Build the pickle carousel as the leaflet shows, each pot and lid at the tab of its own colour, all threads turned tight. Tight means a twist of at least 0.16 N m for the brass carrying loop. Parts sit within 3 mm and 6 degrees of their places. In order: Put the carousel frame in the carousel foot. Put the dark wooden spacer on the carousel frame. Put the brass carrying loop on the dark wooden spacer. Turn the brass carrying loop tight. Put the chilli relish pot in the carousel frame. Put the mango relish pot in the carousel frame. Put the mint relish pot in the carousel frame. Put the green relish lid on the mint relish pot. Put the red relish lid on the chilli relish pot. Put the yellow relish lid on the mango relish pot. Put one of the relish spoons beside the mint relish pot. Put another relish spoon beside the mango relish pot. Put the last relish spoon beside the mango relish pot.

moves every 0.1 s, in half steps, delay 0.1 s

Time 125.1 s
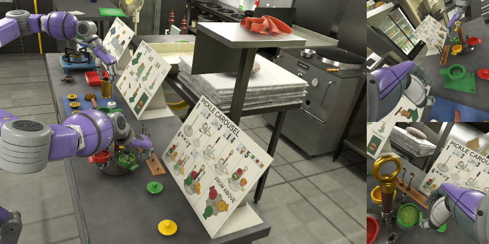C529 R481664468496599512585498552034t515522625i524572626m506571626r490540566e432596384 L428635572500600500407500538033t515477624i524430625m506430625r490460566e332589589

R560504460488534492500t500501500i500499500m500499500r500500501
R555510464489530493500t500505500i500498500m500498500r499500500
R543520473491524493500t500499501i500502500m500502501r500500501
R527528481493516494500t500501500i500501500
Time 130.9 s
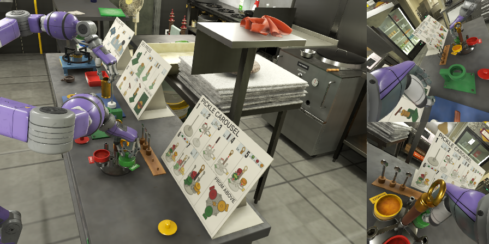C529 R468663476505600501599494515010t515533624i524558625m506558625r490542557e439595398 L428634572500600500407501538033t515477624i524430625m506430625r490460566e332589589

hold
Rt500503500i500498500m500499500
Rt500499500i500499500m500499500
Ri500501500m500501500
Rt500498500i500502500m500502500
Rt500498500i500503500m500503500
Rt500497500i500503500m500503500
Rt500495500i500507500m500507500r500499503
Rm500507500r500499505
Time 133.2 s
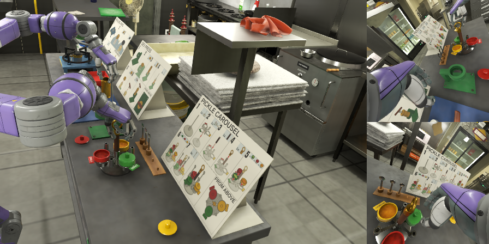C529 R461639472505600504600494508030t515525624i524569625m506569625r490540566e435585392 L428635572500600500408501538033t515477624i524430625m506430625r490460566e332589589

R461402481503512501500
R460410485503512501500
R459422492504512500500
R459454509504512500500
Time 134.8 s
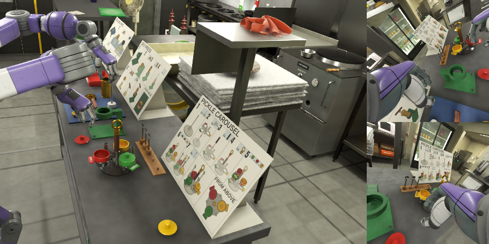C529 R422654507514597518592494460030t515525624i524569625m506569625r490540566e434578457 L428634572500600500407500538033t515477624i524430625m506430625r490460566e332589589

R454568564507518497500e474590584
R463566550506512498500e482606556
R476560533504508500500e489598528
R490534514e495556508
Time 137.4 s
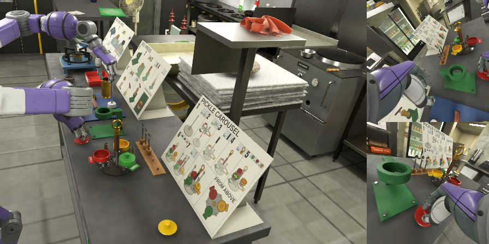C529 R414678519517596520587495451010t515532625i524557626m506558626r490540566e430612469 L428634572500600500407501538033t515477624i524430625m506430625r490460566e332589589

Rr500500497
Rt501508498i499495499m500496499
Rr500500497
Rr500500497
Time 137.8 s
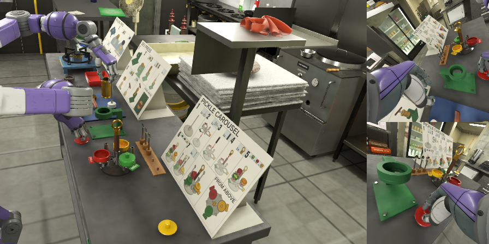C529 R414678519517596520587495451009t515533624i524556626m506557626r490540562e430612469 L428634572500600500408501538033t515477624i524430625m506430625r490460566e332589589

hold
Rr500500497
R500498500
R497482499e500504496
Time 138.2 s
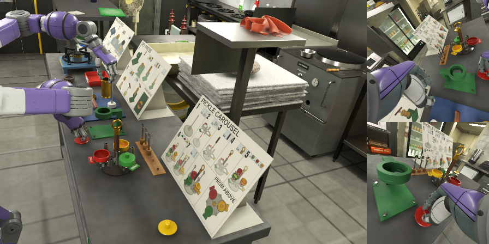C529 R414678519517596520587495451009t515533624i524556626m506557626r490540559e430612469 L428634572500600500407501538033t515477624i524430625m506430625r490460566e332589589

R488464496r500501499e502492499
R464446484500504500500e494454519
R441434473500506500500e485422535
R438432466499506498500r500501499e481416535
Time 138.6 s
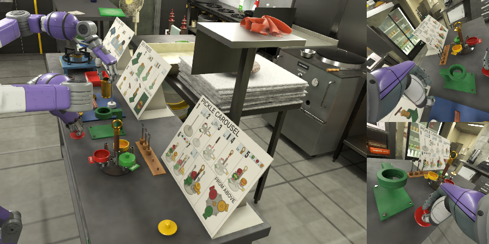C529 R407667516517596520586495449009t515533624i524556626m506557626r490541558e429604472 L428634572500600500408501538033t515477624i524430625m506430625r490460566e332589589

R449438459500508500500e483426523
R485452454498508501500e502444495
R524468450498508501500e523458464
R558480444498510501500e531442441
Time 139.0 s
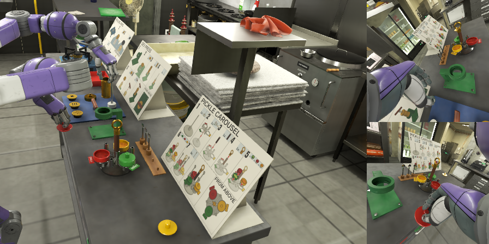C529 R403657506519596519583495445009t515533624i524556626m506557626r490542557e429591471 L427634572500600500408501538033t515477624i524430625m506430625r490460566e332589589

R580488440498512501500e530416427
R587492442498512501500e527426419
R591490440500510500500e530454408
R587492442500510500500e523458408
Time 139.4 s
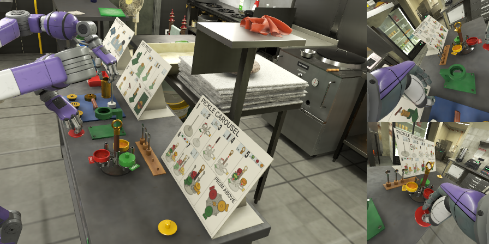C529 R422655493520596518578495438009t515533624i524556626m506557626r490542557e436577453 L428635572501600500407501538033t515477624i524430625m506430625r490460566e332589589

R587492442500510500500e511458415
R587490442500510500500e508466412
R581498444498510501500e512490412
R558512461499508498500e514518441
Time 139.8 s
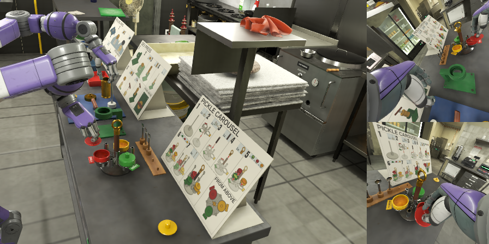C529 R440654481520597516574496432009t515533624i524556626m506557626r490542557e439571434 L428635572500600500407501538033t515477624i524430625m506430625r490460566e332589589

R533530479e514530474
R512526491e509524495
hold
R501498502
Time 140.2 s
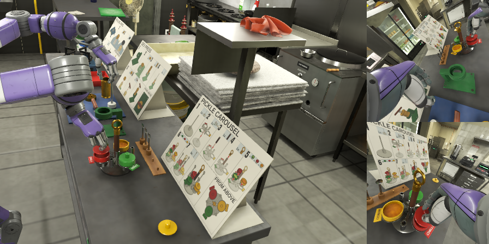C529 R445658478522596516572495431009t515533624i524556626m506557626r490542557e440575431 L428634572501600500407501538033t515477624i524430625m506430625r490460566e332589589

R500502500
R500500500
R501506497
R503514497497500499500
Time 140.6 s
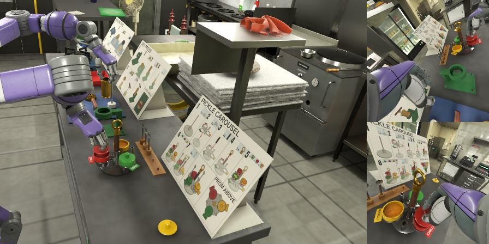C529 R445659478522596516572495431009t515533624i524556626m506557626r490542557e441576431 L428634572500600500408501538033t515477624i524430625m506430625r490460566e332589589

R501516497
R500514500
R500512500
R500510500
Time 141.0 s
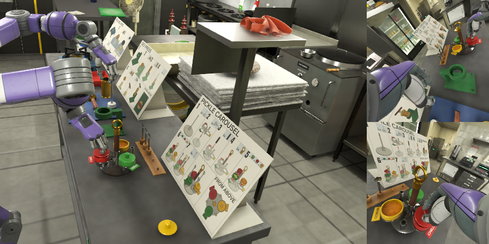C529 R445662478522596515572494431009t515533624i524556626m506557626r490542557e441578432 L428634572500600500407501538033t515477624i524430625m506430625r490460566e332589589

R500506500
hold
hold
Rt500506499i499497499
Rt500502500i500499500m500499500
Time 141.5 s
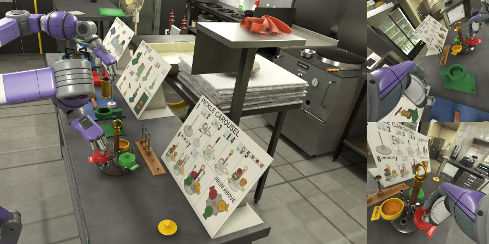C529 R445663478522596515572494431009t515533624i524556626m506557626r490542557e441579432 L428634572500600500407501538033t515477624i524430625m506430625r490460566e332589589

Rt500499500i500501500m500501500
Ri500501500m500502500
Rt500498500i500502500m500502500
Rt500498500i500503500m500503500
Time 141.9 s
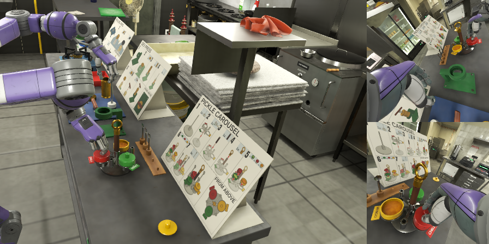C529 R445662478522596515572494431013t515531625i524558626m507559626r490542557e441579432 L428634572500600500407501538033t515477624i524430625m506430625r490460566e332589589

Rt500495500i500507500m500507500r500499501
Rt500494499i500509499m500508499r500499505
R500502500t500497499r500499505
Rt500499500r500499506
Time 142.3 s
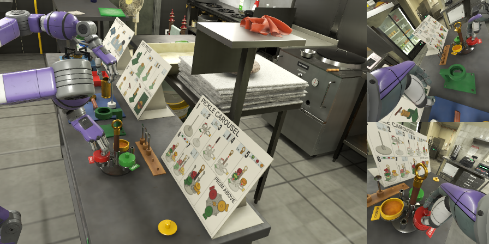C529 R445663478522596515572494431026t515526624i524566625m507567625r490541561e441579432 L428634572500600500407501538033t515477624i524430625m506430625r490460566e332589589

Ri500501500r500499504
Rr500500503
Rr500500502
hold
hold
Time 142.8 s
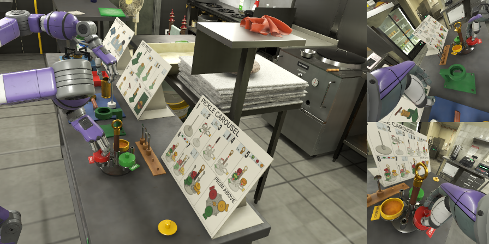C529 R445663478522596515572494431027t515526624i524568625m507568625r490540566e441579432 L428634572500600500407501538033t515477624i524430625m506430625r490460566e332589589

R500476500t500498500i500502500m500502500
R501452497
R513440489495494504500t500499500
R527448475492488507500
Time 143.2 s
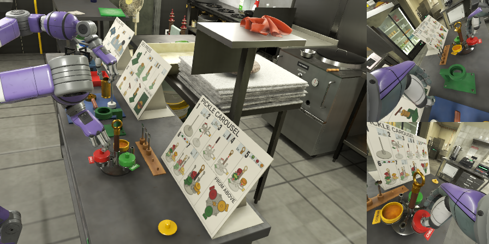C529 R446654477521597514574494433030t515524624i524569625m507569625r490540566e440573428 L428634572500600500408501538033t515477624i524430625m506430625r490460566e332589589

R549476454488484509500
R570504435486482507500
R580518427483480506500e494528404
R578518428485480506500e493554400
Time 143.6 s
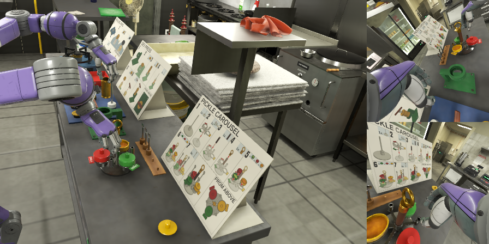C529 R459653464514599506582492444030t515524624i524569625m507570625r490540566e438574410 L428635572500600500407501538033t515477624i524430625m506430625r490460566e332589589

R577518426485480506500e487560402
R577518426485480506500e482550417
R577520426483480506500e478544431 Le500502500
R579520426483482506500e478538442
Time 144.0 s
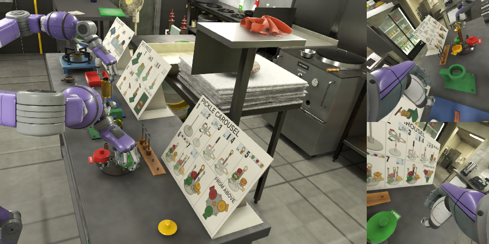C529 R476657449508600496590491457030t515524624i524570625m507570625r490540566e435585392 L428634572500600500407501538033t515477624i524430625m506430625r490460566e332590589

R579520426485482506500e481532454
R577522426485480506500 Le502496499
R578518428485480506500e487516477
R580516429485480506500e492522484
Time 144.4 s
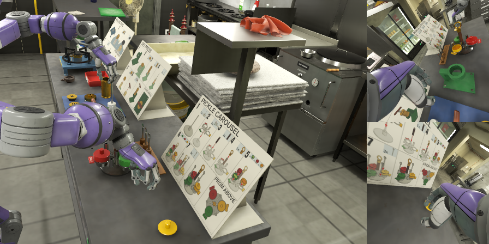C529 R493661433504599485596492472030t515524624i524570625m507570625r490540566e431589384 L428633572501600500408501538033t515477624i524430625m506430625r490460566e332589589

R575526427484480508500e496528489
R575520431485480506500e499516496
R557528447489484504500
R539534466494490502500
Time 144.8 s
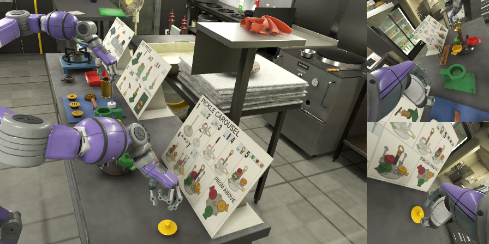C529 R507666418501597475599495485030t515524624i524570625m507570625r490540566e431593383 L428634572501600500407501538033t515477624i524430625m506430625r490460566e332589589

R520526484
R506510498499498498500
hold
R498500501
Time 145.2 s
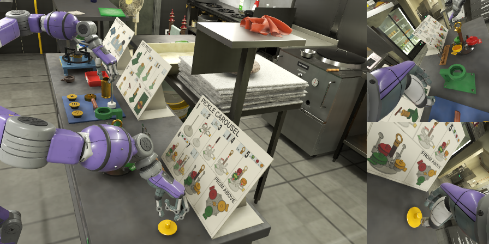C529 R510670416502597474599495488030t515524624i524570625m507570625r490540566e432595384 L428634572500600500407501538033t515477624i524430625m506430625r490460566e332589589

R500502500
R501516502
R499532503
R498540501
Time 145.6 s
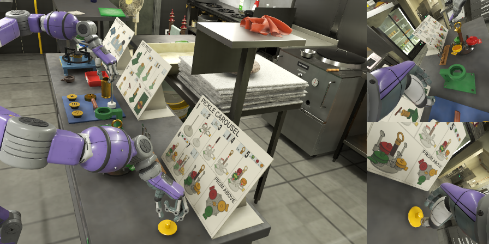C529 R510673416502597474599495488030t515524624i524570625m507570625r490540566e433596385 L428634572500600500407501538033t515477624i524430625m506430625r490460566e332589589

R498540501
R498526501
hold
R500500500
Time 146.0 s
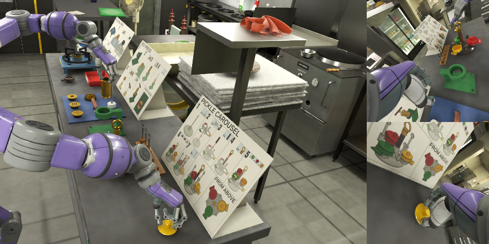C529 R509678416502597474599495488030t515524624i524570625m507570625r490540566e433598386 L428634572500600500408501538033t515477624i524430625m506430625r490460566e332589589

hold
Rt500504500i500497500m500498500
Rt500506500i500495500m500495500
hold
Rt500505500i500495500m500495500
Rt500504500i500495500m500495500
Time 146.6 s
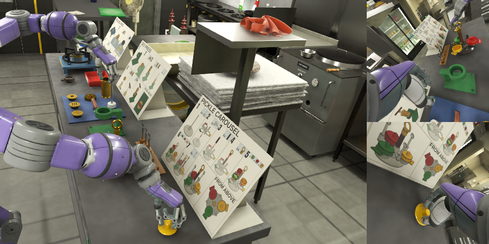C529 R509678416502597474599495488020t515530624i524565625m507565625r490540566e433598386 L428634572500600500407501538033t515477624i524430625m506430625r490460566e332589589

Rt500504500i500495500m500495500
Rt500505500i500495500m500495500
Rt500505500i500495500m500495500
Rt500503498i499499499m500499499
